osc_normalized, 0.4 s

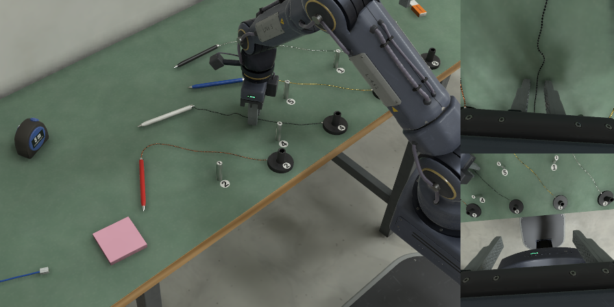R 377 29 274, 0 0 -100, 0 -100 0, 110. L 519 233 12, 0 0 -100, 59 -81 0, 22. Camera -206 965 1028, 49 -45 -74, -66 -75 2

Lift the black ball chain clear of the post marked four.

[0.000, 0.000, 0.000, 0.000, 0.000, 0.000, -1.00, 0.000, 0.000, 0.000, 0.000, 0.000, 0.000, 0.99]
